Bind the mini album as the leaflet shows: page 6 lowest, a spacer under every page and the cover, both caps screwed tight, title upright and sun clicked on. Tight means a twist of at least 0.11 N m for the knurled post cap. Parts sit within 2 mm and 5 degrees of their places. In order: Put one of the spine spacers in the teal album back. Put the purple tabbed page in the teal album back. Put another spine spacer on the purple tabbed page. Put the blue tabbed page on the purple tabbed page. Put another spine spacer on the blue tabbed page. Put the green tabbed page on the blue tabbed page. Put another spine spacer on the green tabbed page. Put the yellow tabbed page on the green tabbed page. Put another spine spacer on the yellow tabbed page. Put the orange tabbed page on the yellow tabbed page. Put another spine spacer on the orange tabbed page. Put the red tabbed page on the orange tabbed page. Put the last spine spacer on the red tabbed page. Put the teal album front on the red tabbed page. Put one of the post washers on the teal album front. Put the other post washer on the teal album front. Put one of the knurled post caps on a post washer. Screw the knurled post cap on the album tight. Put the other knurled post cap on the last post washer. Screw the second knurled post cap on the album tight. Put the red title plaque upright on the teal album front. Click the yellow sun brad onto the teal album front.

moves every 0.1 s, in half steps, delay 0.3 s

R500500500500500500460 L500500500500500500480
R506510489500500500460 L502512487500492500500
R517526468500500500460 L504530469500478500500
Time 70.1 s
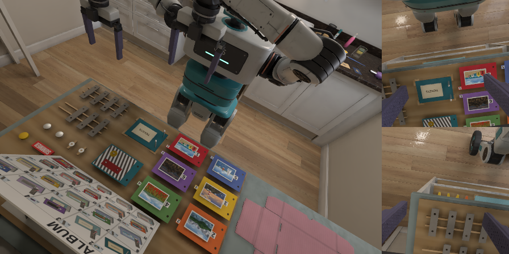C552 R442625423500600500587500451128e448570497 L522597375500600500587500451128e586547339

R522538453e479494461 L506544454500468500500
R523544447500500500460e494448458 L507548450500464500500
R525542447500500500460e501430449 L509548450500464500500
R530548440498500500460e498438433 L510554443500458500500
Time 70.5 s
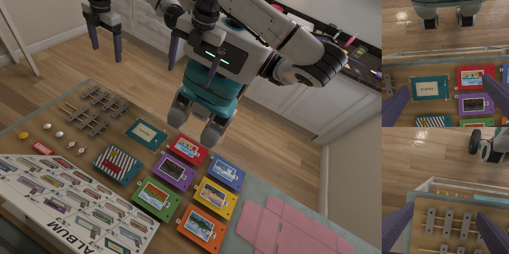C552 R444629418500600500587500451094e446572494 L523602371500600500592500461112e588548337

R534556429 L508564433500452500500
R536562422 L509572427500448500500
R536562420498502498500 L511572425500448500500
R536562422 L511570427498448500500
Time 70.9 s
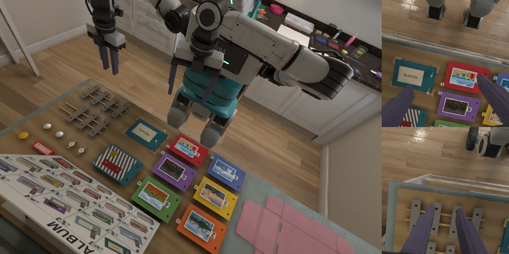C552 R451641404499600501587501451036e444556476 L525615357500600500600500495108e595554330

R535564426 L509570427498446500500e525524483
R526558442e497510417 L509572427500446502500
R516548465e489526453 L511572427500448502500
R507528482e490524479 L511570427498448500500
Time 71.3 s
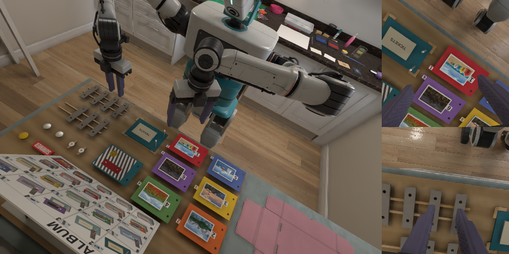C552 R458653390500600502587501451036e444551457 L527629343500600500595500530108e599560326

R501510494 L509570427498448500500
L509570429498448500500
L510570431500450500500
L507562448500462500500
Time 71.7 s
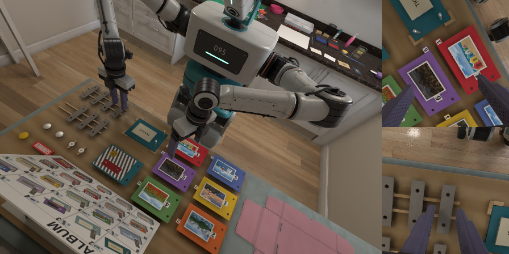C552 R461662383500600501587500450036e442555443 L529647324500600500572500569108e603568322

L504550469498478500500
L502530487
L501512496498498500500
hold
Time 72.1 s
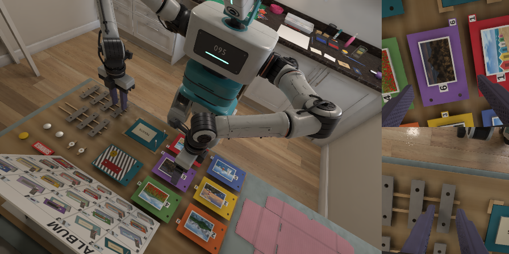C552 R461662383500600500587500450036e442555444 L531659314500600501551499586108e603574321

L500498500
hold
hold
R500514498500498500500
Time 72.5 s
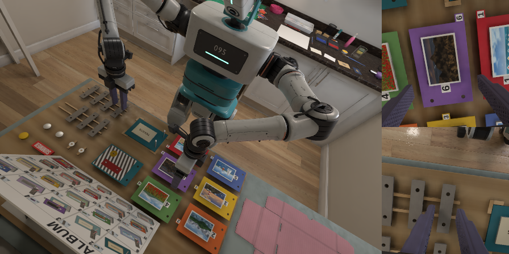C552 R461662383500600500587500450036e442555444 L531662312500600500549500587108e603576320

R500528498
R500532498
R502524498
R502514498
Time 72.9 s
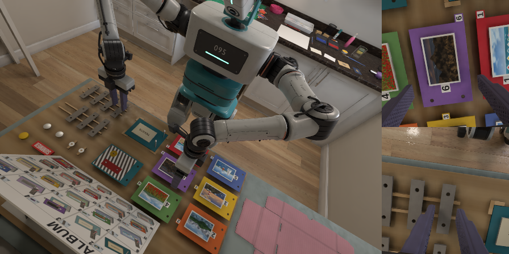C552 R461664383500600500587500451036e442555443 L531662313500600500549500587108e603576320

R500504500
hold
R500500500500500500464
hold
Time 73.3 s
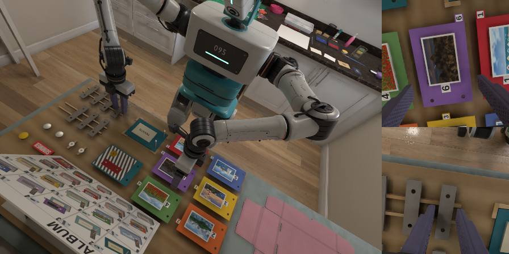C552 R461668382500600500587500451036e442557440 L531662313500600500549500587108e603576320

hold
hold
hold
hold
R500498500
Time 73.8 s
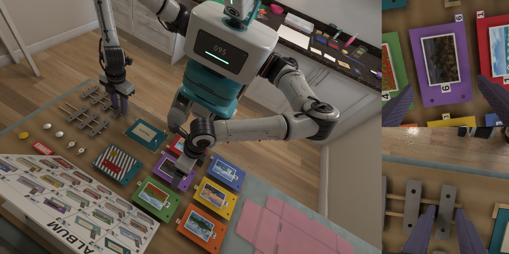C552 R461668382500600500587500451024e442557440 L531662313500600500549500587108e603576320

R500488500
R500474500
R498456502
R494442503
R487430506
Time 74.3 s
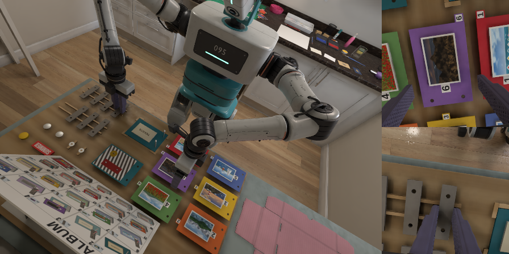C552 R461667382500600500587500451023e442557441 L531662313500600500549500587108e603576320

R481424510
R481438510
R487458508
R492478503
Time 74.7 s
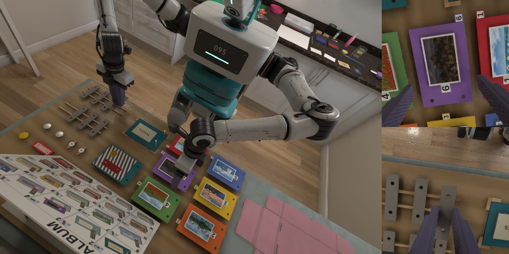C552 R459653383500600500587500451023e443552451 L531662313500600500549500587108e603576320

hold
hold
hold
hold
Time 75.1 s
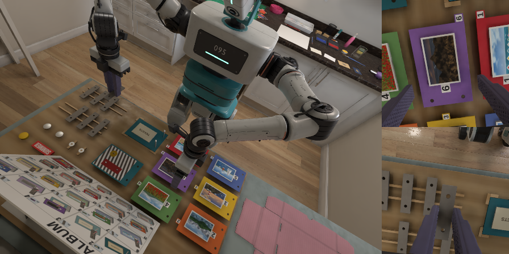C552 R457645385500600500587500451023e443551454 L531662313500600500549500587108e603576320

R496500503
R489496508500502500500
R482494513500506500500
R477492517500510500500
R471490522500510500500
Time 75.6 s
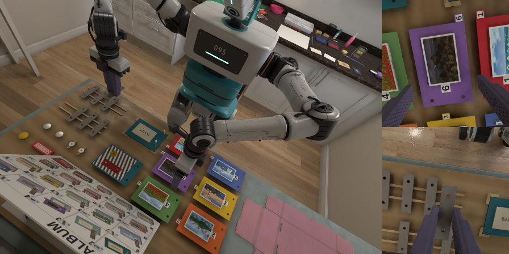C552 R456645385500600500587500451023e443552455 L531662312500600500549500587108e603576320

R467490529500512500500
R465490533500514500500
R464492537500516502500
R464494539502518502500
